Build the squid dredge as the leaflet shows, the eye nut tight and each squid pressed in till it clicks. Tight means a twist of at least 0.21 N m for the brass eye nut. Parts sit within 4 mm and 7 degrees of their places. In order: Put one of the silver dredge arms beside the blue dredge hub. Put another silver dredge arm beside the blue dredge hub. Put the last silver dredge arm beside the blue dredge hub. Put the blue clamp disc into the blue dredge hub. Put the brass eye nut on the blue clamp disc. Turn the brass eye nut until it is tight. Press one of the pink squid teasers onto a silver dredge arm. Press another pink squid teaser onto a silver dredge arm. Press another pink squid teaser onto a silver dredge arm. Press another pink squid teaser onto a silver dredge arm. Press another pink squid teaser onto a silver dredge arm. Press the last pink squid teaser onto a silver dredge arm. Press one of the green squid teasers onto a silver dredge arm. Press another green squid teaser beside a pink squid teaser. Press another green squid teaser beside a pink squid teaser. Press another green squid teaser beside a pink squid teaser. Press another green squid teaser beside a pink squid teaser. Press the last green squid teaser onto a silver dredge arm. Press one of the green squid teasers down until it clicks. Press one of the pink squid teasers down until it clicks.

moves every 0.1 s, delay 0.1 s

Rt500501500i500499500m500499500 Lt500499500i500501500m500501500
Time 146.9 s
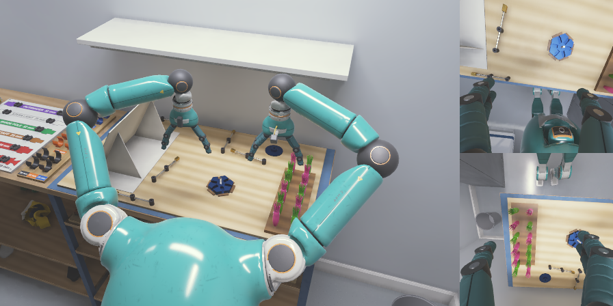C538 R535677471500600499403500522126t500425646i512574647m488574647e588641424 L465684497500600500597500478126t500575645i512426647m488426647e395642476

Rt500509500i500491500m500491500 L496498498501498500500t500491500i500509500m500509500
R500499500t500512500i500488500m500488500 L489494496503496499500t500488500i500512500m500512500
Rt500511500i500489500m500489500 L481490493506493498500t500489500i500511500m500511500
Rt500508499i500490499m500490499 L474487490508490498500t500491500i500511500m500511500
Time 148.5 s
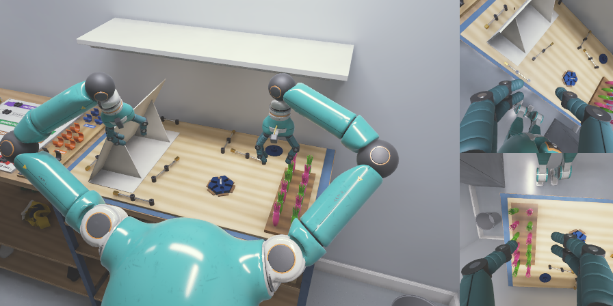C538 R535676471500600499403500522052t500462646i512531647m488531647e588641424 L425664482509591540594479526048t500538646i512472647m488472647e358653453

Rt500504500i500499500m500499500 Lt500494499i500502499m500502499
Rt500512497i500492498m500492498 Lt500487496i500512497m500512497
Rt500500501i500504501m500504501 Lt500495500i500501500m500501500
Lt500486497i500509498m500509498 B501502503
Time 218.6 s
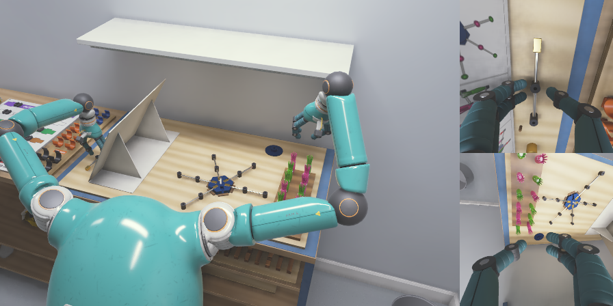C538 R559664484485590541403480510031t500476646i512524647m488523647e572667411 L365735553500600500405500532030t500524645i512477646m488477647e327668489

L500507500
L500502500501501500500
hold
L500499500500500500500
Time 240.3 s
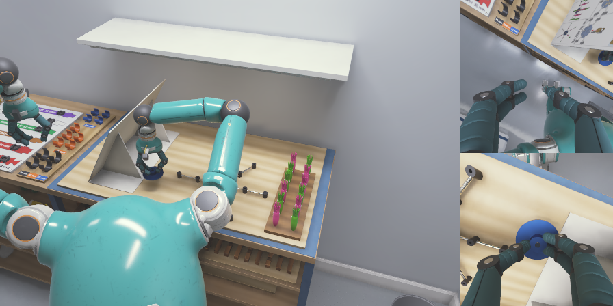C538 R433723513500600501400500497017t500483645i512517646m488517646e505658504 L355664481498599514599500512030t500524645i512477646m488477646e306647433

B501505436
B501505430
B500505426
B500505424
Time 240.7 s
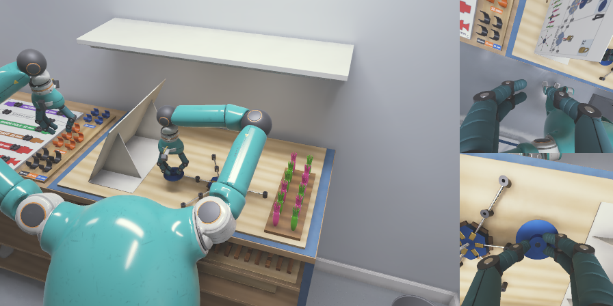C538 R453723511500600501401500517017t500483645i512517646m488517646e521658488 L371664495501599514600500492030t500524645i512477646m488477646e312647457

B501506425
B501506427
B501505431
B501504437
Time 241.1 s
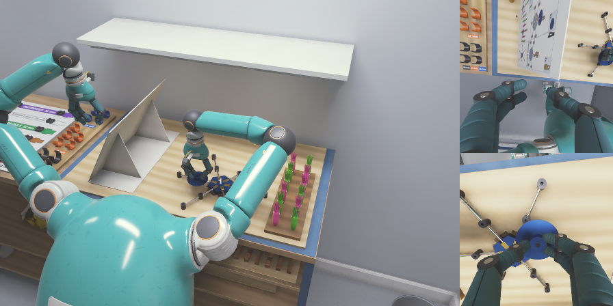C538 R474723504500600501408500539017t500483645i512517646m488517646e536658466 L391664507504599514595500470030t500524645i512477646m488477646e326647483

B500504445
B500503455
R499499500 B500502466
B500502478
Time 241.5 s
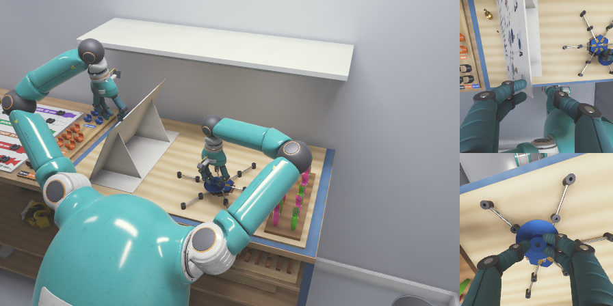C538 R489723496500600501415499553017t500483645i512517646m488517646e544658447 L407664512506599513589500455030t500524645i512477646m488477646e339647500

B500501490
hold
hold
hold
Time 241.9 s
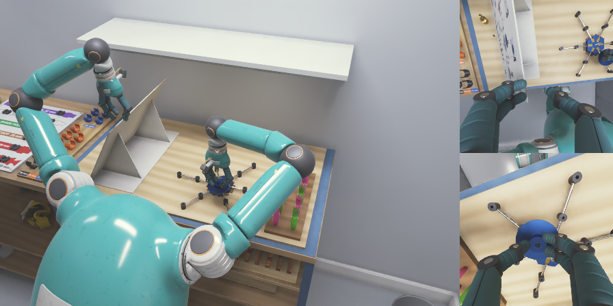C538 R491723494500600501417500555017t500483645i512517646m488517646e545658443 L409664513507599513588500452030t500524645i512477646m488477646e343647504

hold
R501498510
R503495522
R503495533
R502496538
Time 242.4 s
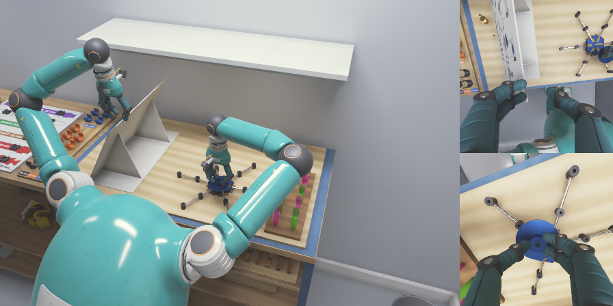C538 R492722499500600501417500555017t500483645i512517646m488517646e544658445 L410664513507599513588500453030t500524645i512477646m488477646e343647504

R501505530
R501514516
R501512506
hold
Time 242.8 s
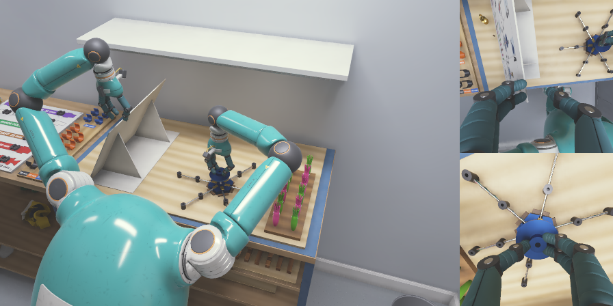C538 R492724511500600501417500555017t500483645i512517646m488517646e539662452 L409664513507599513588500453030t500524645i512477646m488477646e343647504

hold
hold
hold
R501500500
R501502500e499496499
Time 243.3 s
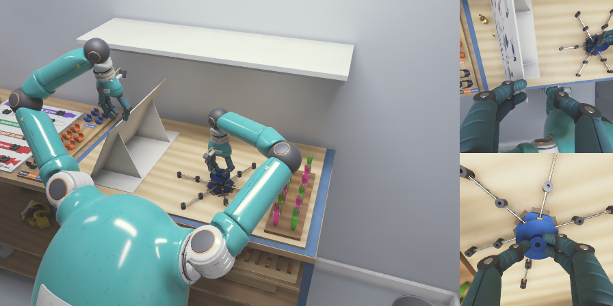C538 R492725511500600501417500555017t500483645i512517646m488517646e539663452 L410664513507599513588500452030t500524645i512477646m488477646e343647504

R502504500499500500500e499498500
R501504500
R500505500
R500505500
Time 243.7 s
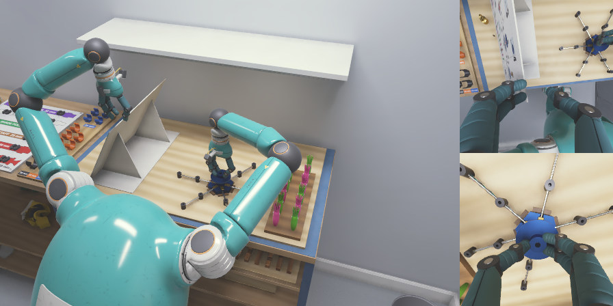C538 R493727512500600500417500555017t500483645i512517646m488517646e538662452 L410664513507599513588500453030t500524645i512477646m488477646e343647504

R500506500
R500506500
R500506500
R500505500
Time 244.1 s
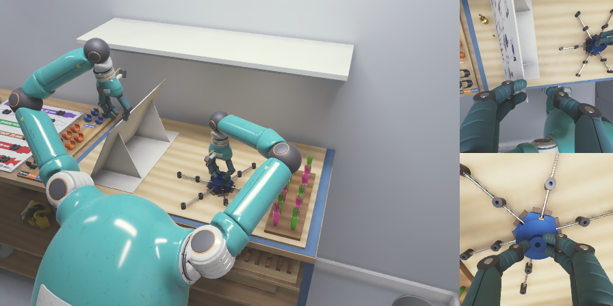C538 R493729512500600500417500555017t500483645i512517646m488517646e539664453 L410664513507599513588500453030t500524645i512477646m488477646e343647504

R500505500
R500505500
R500506500
R500506500
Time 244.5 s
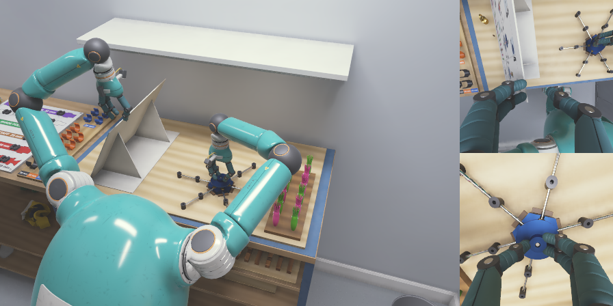C538 R493732512500600500417500555017t500483645i512517646m488517646e539665453 L410664513507599513588500453030t500524645i512477646m488477646e343647504

R500506500
R500505500
R500505500
hold
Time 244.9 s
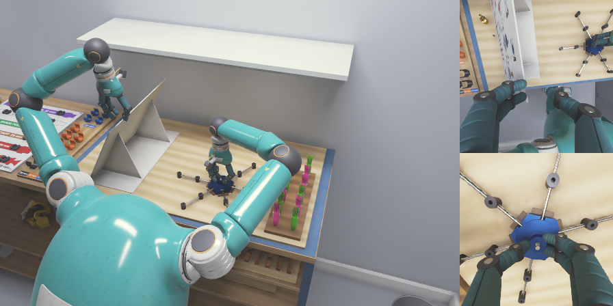C538 R493734511500600500417500555017t500483645i512517646m488517646e539666454 L410664513507599513588500453030t500524645i512477646m488477646e343647504

R500500500
hold
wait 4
R500499500t500512496i500490497
Rt500505499i500495499m500495499
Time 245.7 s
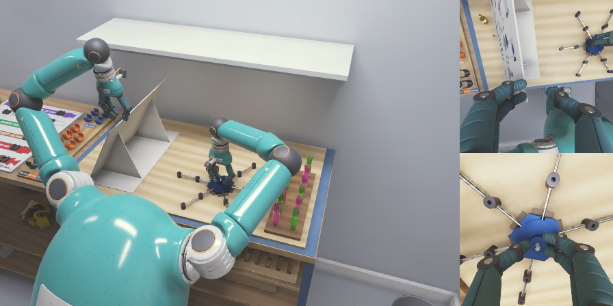C538 R493735511500600500417500555017t500483645i512517646m488517646e539666454 L410664513507599513588500453030t500524645i512477646m488477646e343647504

Rt500499500i500501500m500501500
Rt500499500i500502500m500502500
Rt500498500i500503500m500503500
Rt500497500i500504500m500504500
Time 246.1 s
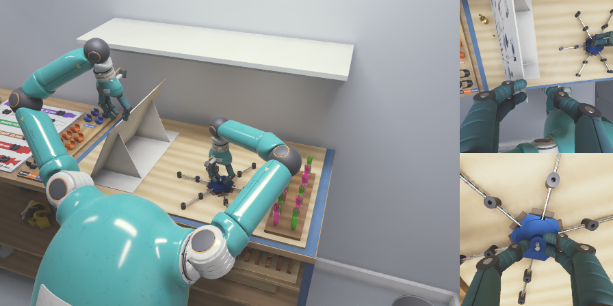C538 R493734511500600500417500555021t500481645i512519646m488519646e539666454 L410664513507599513588500453030t500524645i512477646m488477646e343647504

Rt500493500i500507500m500507500
Rt500493500
Ri500503500
Ri500501500
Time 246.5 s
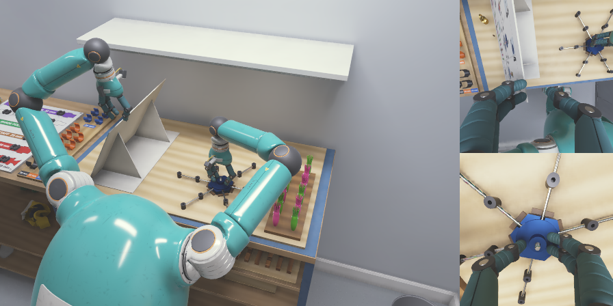C538 R493734512500600500417500555034t500474646i512525646m488525646e539666454 L410664513507599513588500453030t500524645i512477646m488477646e343647504

R501497500t500502500m500499500 L500500501500502500500t500505500i500495500m500495500
R500488500t500506498i500496499m500496499 L501499502502506500500
R501477497t500501500i500499500m500499500 L501498508503512499500i500496500
R506468489t500506498i500495499m500495499 L500497520504518498500e500508506
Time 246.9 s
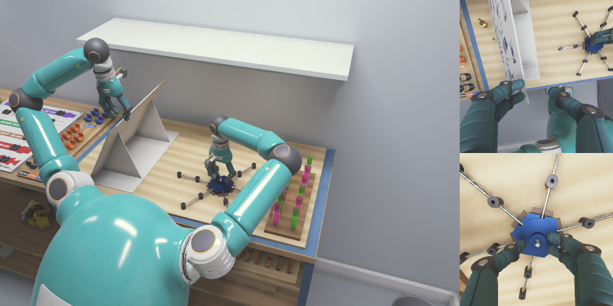C538 R493731511500600500417500555031t500476645i512524646m488524646e539665453 L410664514508599514585501447038t500528645i512473646m488473646e343647504

R512462480501499499500t500499501i500501501m500501501 L499497533505523498500e500512508
R518459469502498499500t500499501i500500501m500500501 L498499548507527500500
R522457461502498498500t500497501 L495501557507528501500
R524457458502499498500e521479455 L490504560506526502500
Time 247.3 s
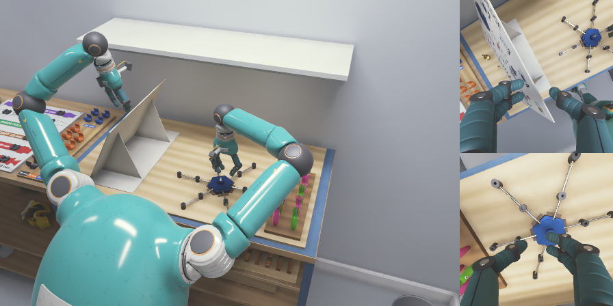C538 R499714501501600503416500554030t500477645i512524647m488523647e544658444 L409663531515597518560505421040t500529645i512472646m488472646e343651507

R525459457502499499500e519482453 L485510559505524503500
R525459456502498499500e517487453 L483522554504520505500
R525459456502498498500e514491454 L483535547503515505500
R525459457502498498500e511493455 L481545537501509504500
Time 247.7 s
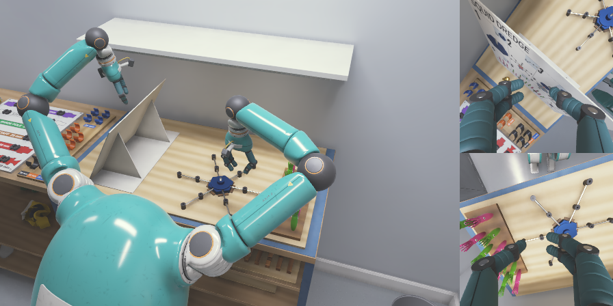C538 R510695482504600507414499552031t500475645i512524647m488523647e553651423 L403670555516597518531512406040t500529645i512472646m488472646e344655510

R525459457 L478551529500504504500
R524459456501499499500 L476553522499501503500
R524460458502498498500 L475554519498498502500
R522464462502498498500 L473553518497495502500
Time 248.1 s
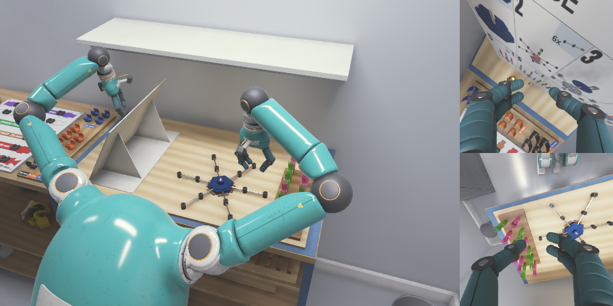C538 R521678463505599511413499550031t500475645i512524647m488523647e558649404 L393692567512598515525512404040t500529645i512472646m488472646e339662510

R519469468e500499474 L474552521496494503500e496508500
R515477476500499499500e497495477 L478548530494492504500e510505510
R511484483e495493480 L484540538493491504500
R505492492e496494488 L491531542494492504500
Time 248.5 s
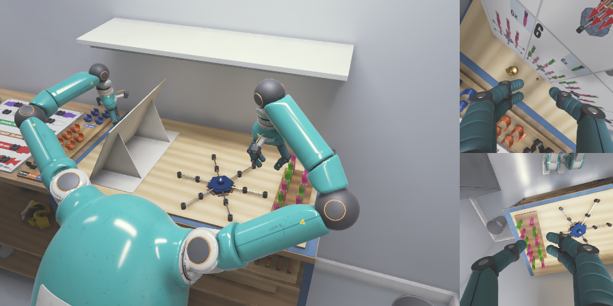C538 R528665451507599513412500548031t500475645i512524647m488523647e558649391 L383714579506599508535506406040t500529645i512472646m488472646e338667511

Re499498497 L496521541495493504500
R500500501 L499512534496494504500
L501507524497496503500
L501502512
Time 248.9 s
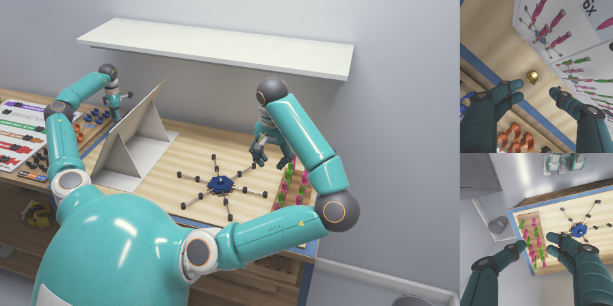C538 R529664450507599513412500548031t500475645i512524647m488523647e557647388 L381722594500600500544500410040t500529645i512472646m488472646e355670522

R500500500501500500500 L500500503
hold
hold
hold
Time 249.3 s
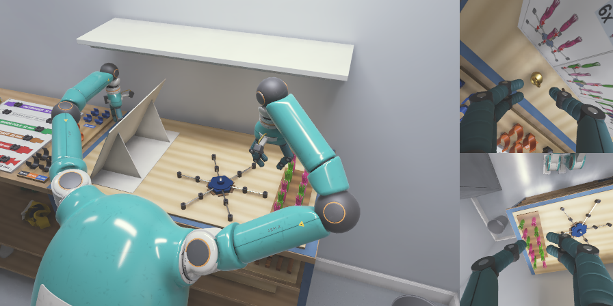C538 R529664450507599514412500548031t500475645i512524647m488523647e557647388 L381723596500600500544500410040t500529645i512472646m488472646e360672525

L501510499
L501520499
L500527499
L500528499500500499500
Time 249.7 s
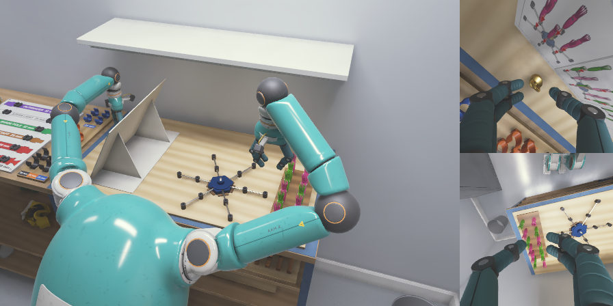C538 R529664450507599514412500548031t500475645i512524647m488523647e557647388 L381728596500600500544500410040t500529645i512472646m488472646e359673525

L500524499
L500517500
L500509500
hold
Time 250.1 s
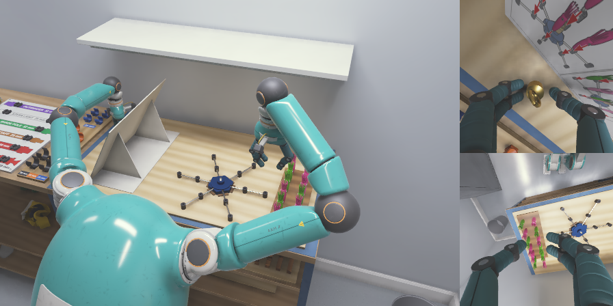C538 R529664450507599514412500548031t500475645i512524647m488523647e557647388 L381738596500600500544500410040t500529645i512472646m488472646e357677525

hold
Lt500497500i500504500m500504500
Lt500496500i500505500m500505500
hold
Lt500496500i500505500m500505500
Lt500496500i500505500m500505500
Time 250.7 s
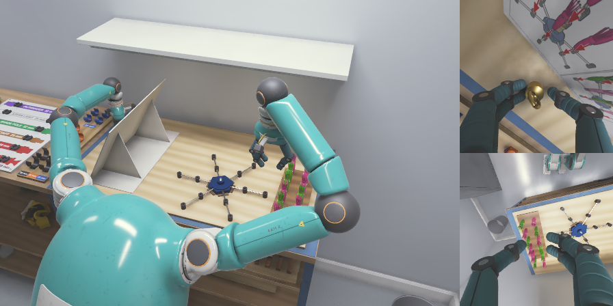C538 R529664450507599514412500548031t500475645i512524647m488523647e557647388 L381738596500600500544500410033t500526645i512476646m488476646e357677525

Lt500496500
Lt500496500i500505500m500505500
Lt500496500i500505500m500505500
Lt500499500m500505500
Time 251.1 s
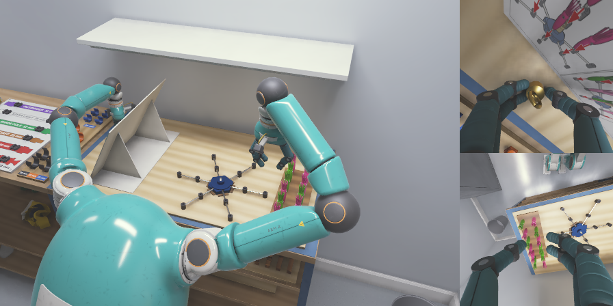C538 R529664450507599514412500548031t500475645i512524647m488523647e557647388 L381738596500600500544500410024t500521645i512481646m488480647e357677525

Lt500497499i500502499m500503499
Lt500489496i500507497m500508497
Lt500481492i500513494m500513494
Lt500479491i500515494m500515494
Lm500516494
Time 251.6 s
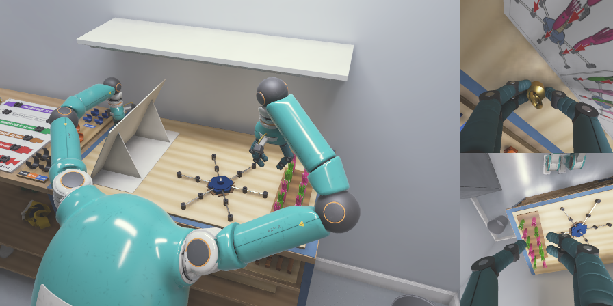C538 R529664450507599514412500548031t500475645i512524647m488523647e557647388 L381738596500600500544500410019t500520645i512484646m488483646e357677525

hold
hold
L500490500
L499479498500498500500
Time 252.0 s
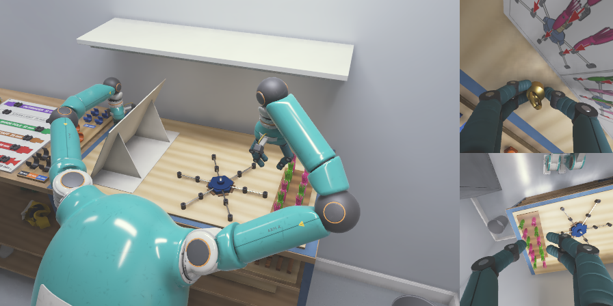C538 R529664450507599514412500548031t500475645i512524647m488523647e557647388 L381738596500600500544500410018t500519644i512484646m488483646e357677525

L496472487502490500500
L492471473505480500500
L489473461506472498500
L489476454507468497500
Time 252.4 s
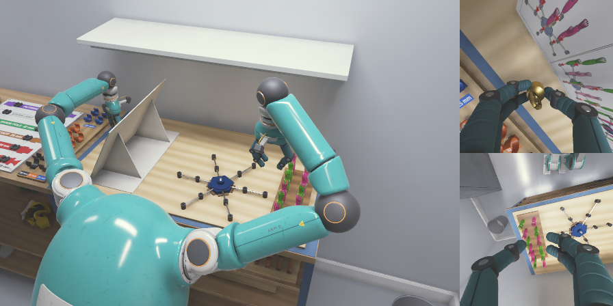C538 R529664450507599514412500548031t500475645i512524647m488523647e557647388 L379726588500600505562504422018t500519644i512484646m488483646e349672520

L490478450507466496500
L490478448507465495500
L490475448507464494500
L490471449507464493500
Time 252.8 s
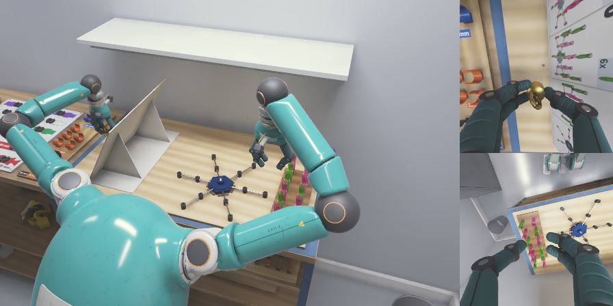C538 R529664450507599514412500548031t500475645i512524647m488523647e557647388 L374716566501599517593506463018t500519644i512484646m488483646e328669502

L492465451506464492500e476508468
L495459453506465492500e484509477
L498454455505466492500e491506486
L498452459504468493500e497501495
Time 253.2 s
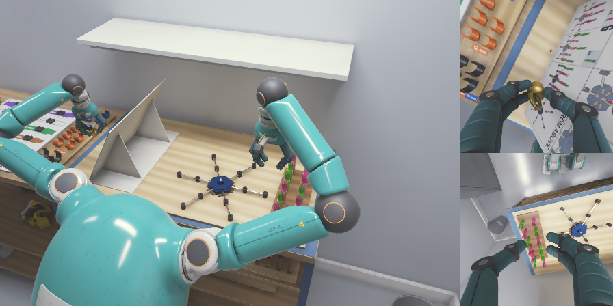C538 R529664450507599514412500548031t500475645i512524647m488523647e557647388 L371700545500596528599496516018t500519644i512484646m488483646e317672487

L499461470503476494500
L501474481502485496500
L501481487501489497500
L501481488501490497500e502492500
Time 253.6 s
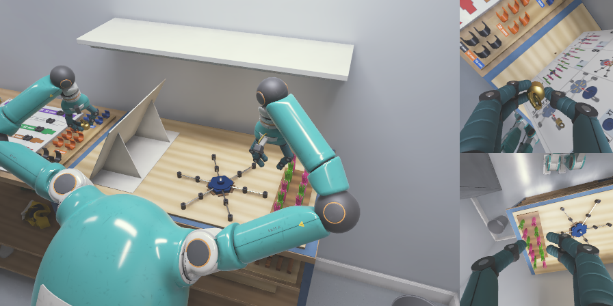C538 R529664450507599514412500548031t500475645i512524647m488523647e557648388 L370685533498594533588486546018t500519644i512484646m488483646e316672486

L500481488501490498500e501486494
L500482487501490498500e501483491
L501480486502490497500e500483488
L501477485503489496500e501481484
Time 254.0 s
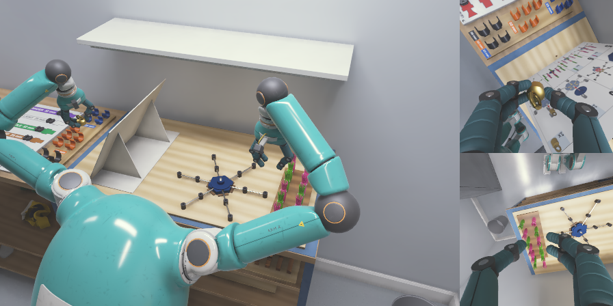C538 R529664450507599514412500548031t500475645i512524647m488523647e557647388 L370677528496594535579482558018t500519644i512484646m488483646e316667484

L501477484503488496500e502480483
L501477484503488496500e503481483
L500477485503489496500e503481481
L501483488502492497500e503485485
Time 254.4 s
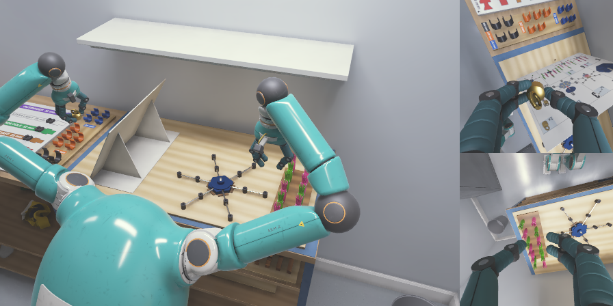C538 R529664450507599514412500548031t500475645i512524647m488523647e557647388 L370667521495592538566475570018t500519644i512484646m488483646e317658477

Li500513495m500517493
hold
hold
hold
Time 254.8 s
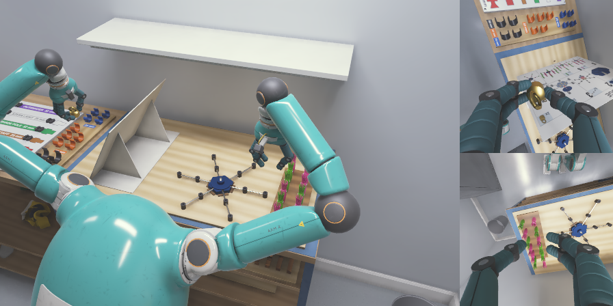C538 R529664450507599514412500548031t500475645i512524647m488523647e557647388 L371664519495592539562472573018t500519644i512484646m488483646e318654473

B500499500
B500497500
L500499500 B501494501
B501490502
B502486502
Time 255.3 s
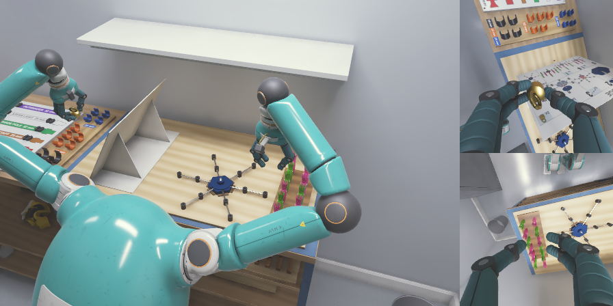C538 R530664449507599514412500548031t500475645i512524647m488523647e559647388 L371664518495592539562472573018t500519644i512484646m488483646e319655472

L501500499500499500500 B502483502
B502481503
B503478504
B503475504
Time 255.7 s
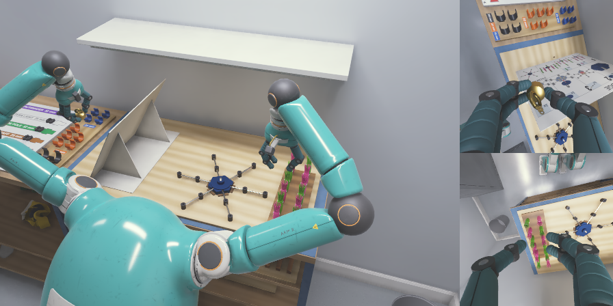C538 R537664447507599514412500547031t500475645i512524647m488523647e565647386 L377664515494592539561472574018t500519644i512484646m488483646e325654469

L501499500 B503472504
B504470504
B504468505
B504466505
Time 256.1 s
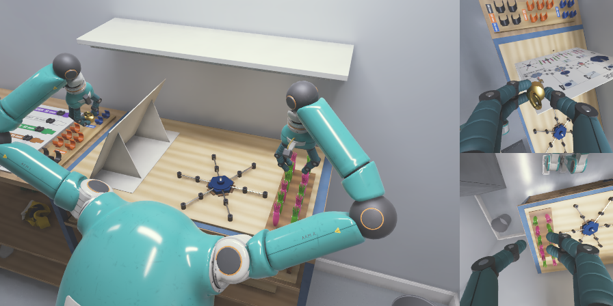C538 R547664444507599514411500546031t500475645i512524647m488523647e577647384 L387664510494592539560472575018t500519644i512484646m488483646e336654463

B505464505
B505463505
B505463506
B505462506
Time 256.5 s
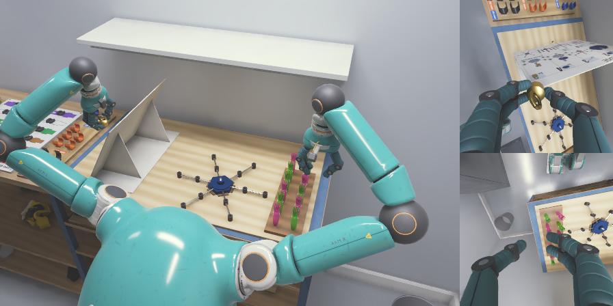C538 R561664441507599514410500544031t500475645i512524647m488523647e592647380 L400664504493592539559472576018t500519644i512484646m488483646e349654456

B505461506
B504461506
B504462506
B505462505
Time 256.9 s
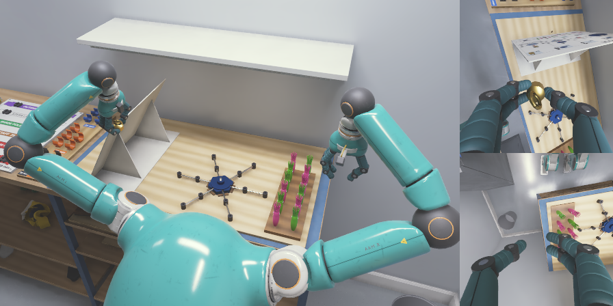C538 R577664437506599514410500543031t500475645i512524647m488523647e608647377 L414664497493592539557472577018t500519644i512484646m488483646e364654449

R499500500 B505463505
B505464505
B504466505
B504467505
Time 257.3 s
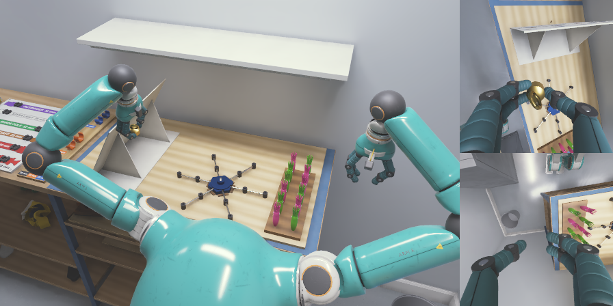C538 R592664434506599514409500541031t500475645i512524647m488523647e624647374 L428664491492592539556472578018t500519644i512484646m488483646e379654442

B504469505
B504471505
B503474504
B503477503
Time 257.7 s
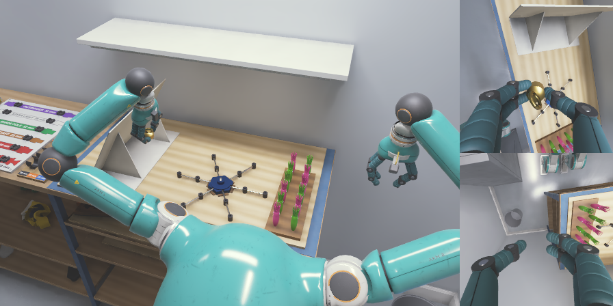C538 R604664431506599514408500540031t500475645i512524647m488523647e637647372 L440664486491592538555472579018t500519644i512484646m488483646e391654436

B502479503
B502482503
B502485502
B502488502
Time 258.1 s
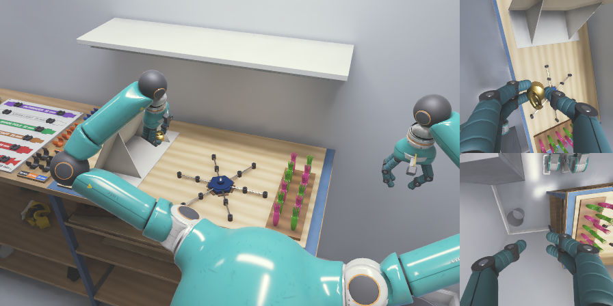C538 R612664429506599514408500539031t500475645i512524647m488523647e646648371 L448664483491592538554472579018t500519644i512484646m488483646e400654432

B501492501
B500496501
hold
hold
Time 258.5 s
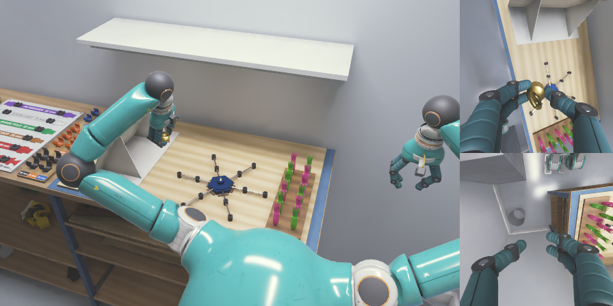C538 R616664429505599514408500539031t500475645i512524647m488523647e650648370 L451664482491592538554472580018t500519644i512484646m488483646e403654431

hold
hold
hold
hold
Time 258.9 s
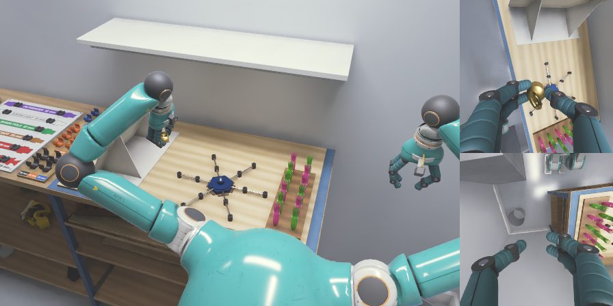C538 R616664429506599514408500539031t500475645i512524647m488523647e650648370 L451664482491592538554472580018t500519644i512484646m488483646e403654431

L502508502500495497500e500497491
L505518505499490495500e500494483
L508528508498485492500e500495486
L510535510498480489500e498501495
